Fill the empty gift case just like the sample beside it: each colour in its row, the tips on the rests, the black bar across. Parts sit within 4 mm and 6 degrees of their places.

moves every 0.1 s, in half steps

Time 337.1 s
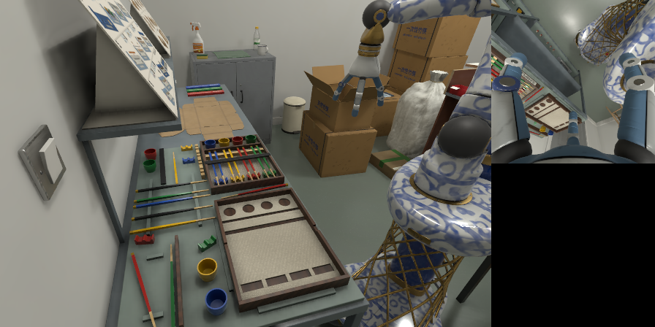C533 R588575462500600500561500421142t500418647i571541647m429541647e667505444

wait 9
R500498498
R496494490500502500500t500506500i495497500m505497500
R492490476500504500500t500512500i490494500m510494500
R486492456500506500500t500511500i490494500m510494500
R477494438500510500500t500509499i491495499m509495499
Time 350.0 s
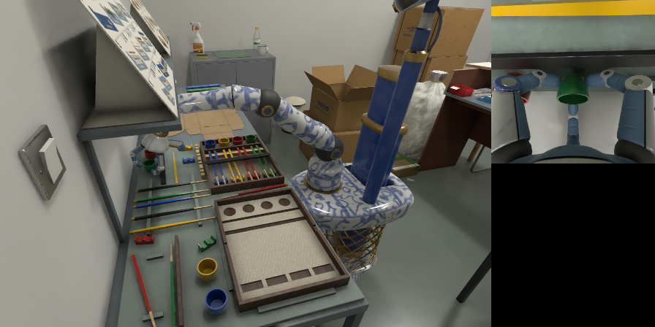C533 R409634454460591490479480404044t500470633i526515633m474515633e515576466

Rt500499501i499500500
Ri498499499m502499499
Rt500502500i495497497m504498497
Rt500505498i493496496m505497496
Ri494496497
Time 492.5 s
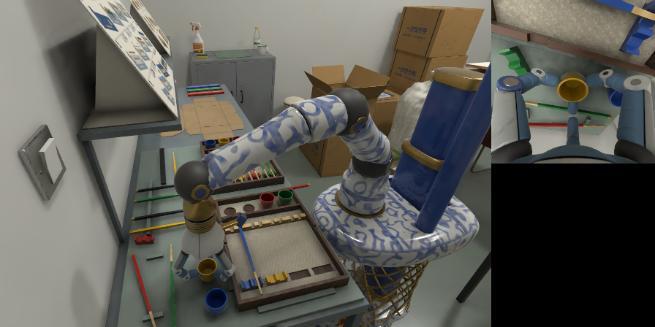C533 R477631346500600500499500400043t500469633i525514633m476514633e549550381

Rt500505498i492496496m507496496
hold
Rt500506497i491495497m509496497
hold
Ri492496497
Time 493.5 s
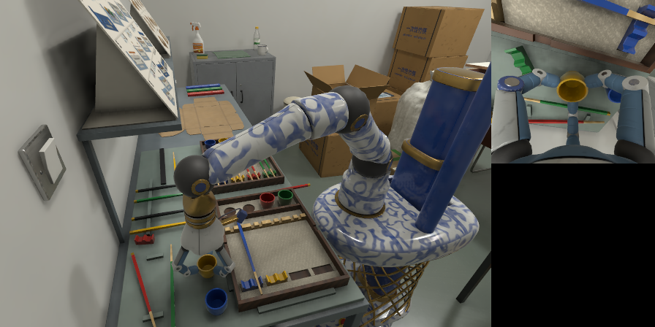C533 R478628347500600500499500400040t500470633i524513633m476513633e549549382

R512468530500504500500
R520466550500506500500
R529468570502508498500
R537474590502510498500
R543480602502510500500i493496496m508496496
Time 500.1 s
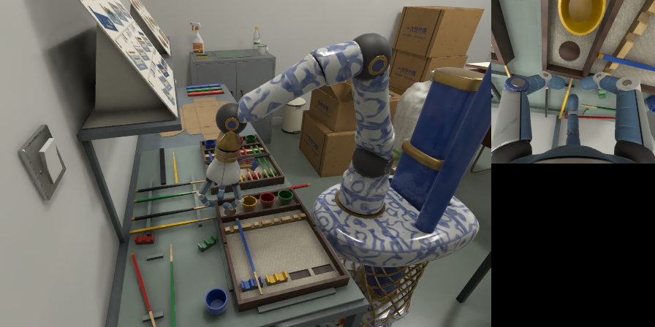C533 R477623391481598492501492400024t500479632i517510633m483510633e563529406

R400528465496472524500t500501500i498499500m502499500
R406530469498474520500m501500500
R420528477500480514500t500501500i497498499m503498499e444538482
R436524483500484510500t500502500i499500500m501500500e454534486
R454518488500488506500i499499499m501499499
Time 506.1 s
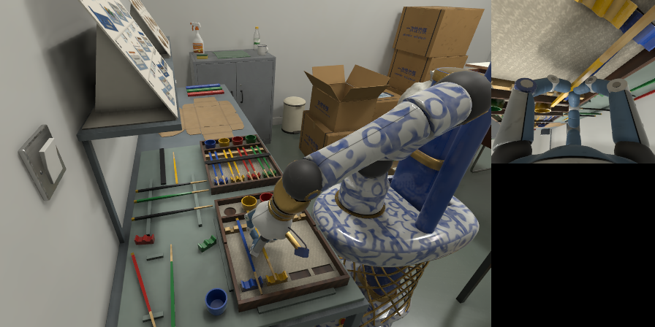C533 R506627363468592524406473478004t500488632i507505631m493506631e598540372

hold
R500502500
R500500500500500500500
R500500500t500511491i495493495m503487493
hold
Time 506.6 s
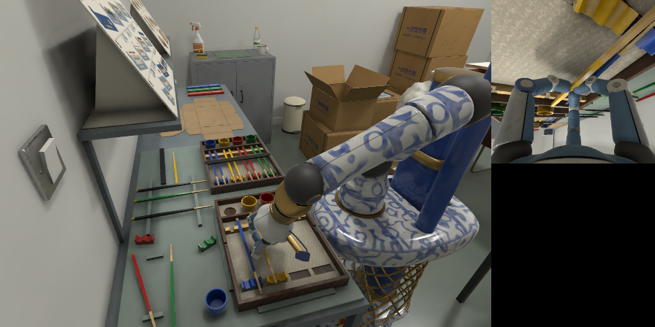C533 R507628363469592525406474480004t500488632i507504631m493506631e598541371

hold
hold
hold
hold
R498504500500498508500
R496508500502496514500
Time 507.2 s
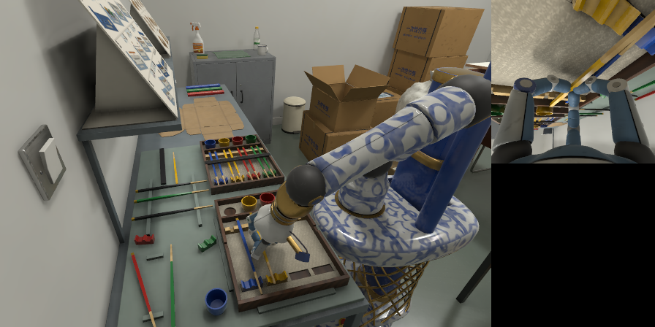C533 R506628363467591525406472480004t500488632i507504631m493505631e599541371

R500512500502496510500
R500514500500498504500
R500512500
R500508500i496492495
hold
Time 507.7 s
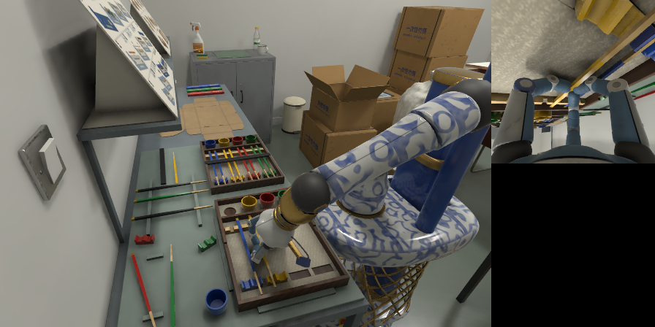C533 R506632363462589525408467478004t500488632i507504631m493505631e600542370

hold
hold
Rt500506496i498496498m503495497
Rt500501500i499500500m501500500
Rt500499500i501500500m499500500
Rt500498500i502501500m498501500
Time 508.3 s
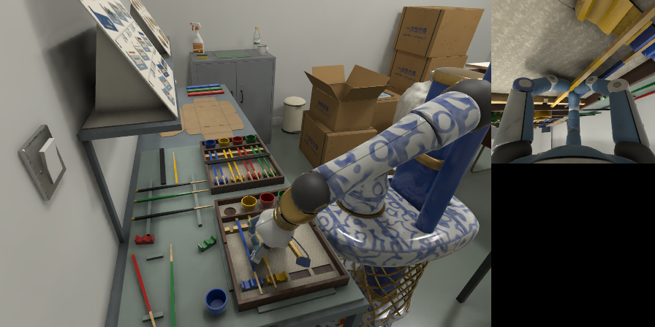C533 R506632363462589525408467478006t500486632i508505631m493506631e600542370

Rt500498499m497501499
Rt500498499i503501499m497501500
Rt500497499i503501499m497501500
Rt500498500i502501500
Rt500500501i503502501m497502501
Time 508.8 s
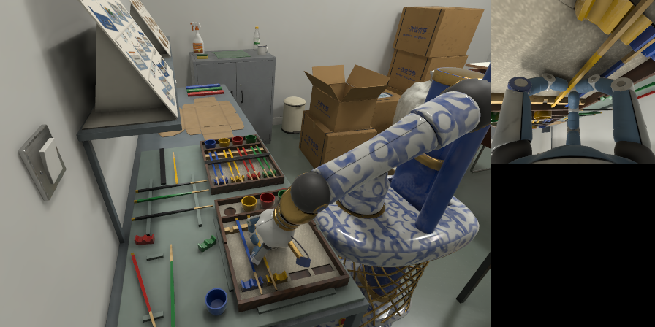C533 R506632363462589525408467478013t500482631i511507631m489507631e600542370

Ri503502502m497501502
Rm497501502
Ri502501501
Rm498500500
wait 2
R500496500
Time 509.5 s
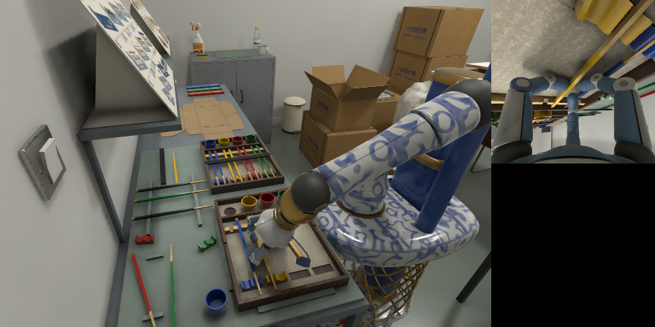C533 R506632363462589525408467478017t500483632i514509632m485508632e600542370

R500490500
R500484500
R500482502
R500488502
hold
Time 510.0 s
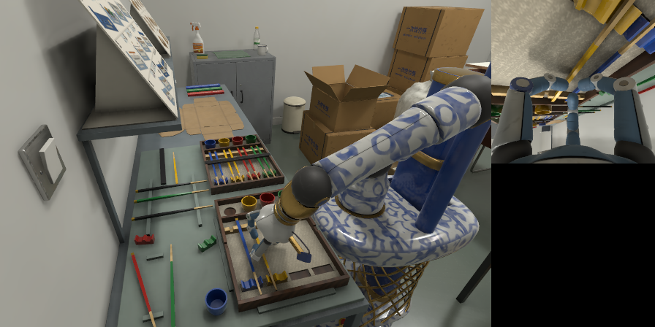C533 R506628363462589525408467478018t500483632i514509632m485508632e601541371

hold
R492490502496506500500t500497500i503501500m498502500
R480482502490514500500t500491500i507504500m493504500e488500498
R466480506484526500500t500492500
R454484508478536498500
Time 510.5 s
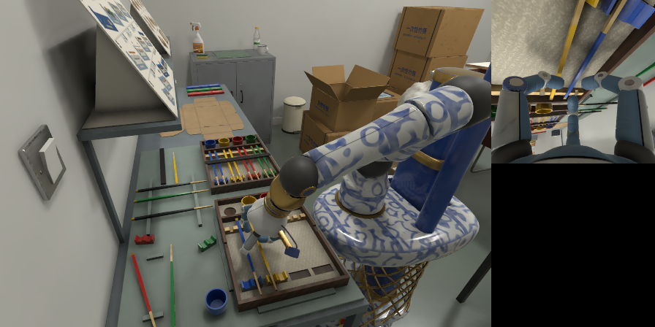C533 R501625364466592522406466495031t500476633i520512632m480511632e598541371

R438488513470548496500
R426492515466558494500
R422498517466564492500
R424506517466564492500
R432512515472556492500
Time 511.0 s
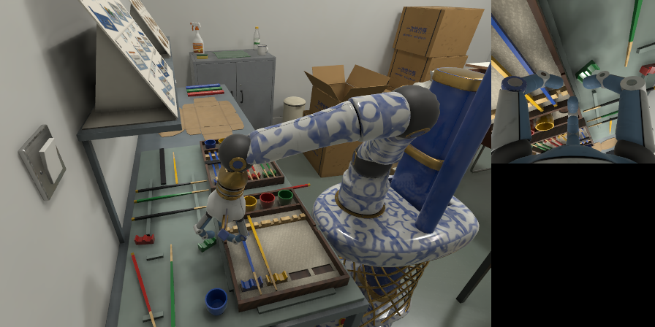C533 R481625367481598507418480554034t500475632i521512632m478512632e574545370

R444516510478548492500
R460520508484536494500
R474522506490522496500
R486518502494512498500
R494512500
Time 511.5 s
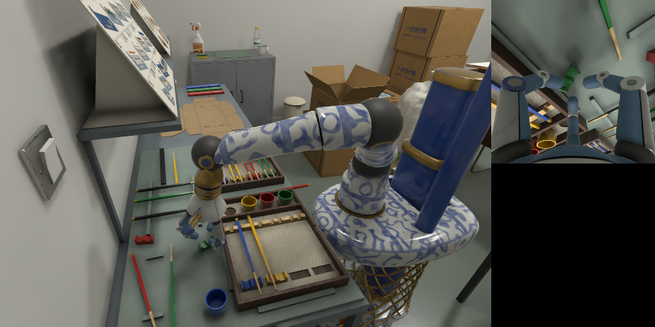C533 R473630369487599501434491575034t500475632i521512632m478512632e561551370

hold
hold
R500500500500500500500
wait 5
R500506500
R500514500
